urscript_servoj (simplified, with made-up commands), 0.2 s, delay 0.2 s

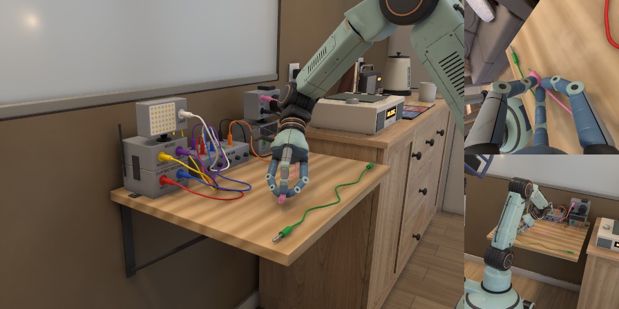R joints 11 15 106 40 77 36, 399 76 35, -25 65 -72, 27 -66 -70, 7, tips 0 -17 146, 10 2 144, -7 2 143. Torso joints 21. Base. Camera 17 776 348, 58 -77 -28, -80 -60 0
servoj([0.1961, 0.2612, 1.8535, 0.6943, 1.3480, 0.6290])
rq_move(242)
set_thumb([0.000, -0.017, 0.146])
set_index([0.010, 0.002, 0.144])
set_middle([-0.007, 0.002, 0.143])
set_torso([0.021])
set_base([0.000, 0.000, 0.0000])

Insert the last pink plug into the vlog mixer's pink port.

servoj([0.2027, 0.2359, 1.8266, 0.6845, 1.3993, 0.6635])
rq_move(255)
set_thumb([0.000, -0.018, 0.147])
set_index([0.001, 0.002, 0.140])
set_middle([0.003, 0.000, 0.137])
set_base([0.000, 0.000, 0.0002])
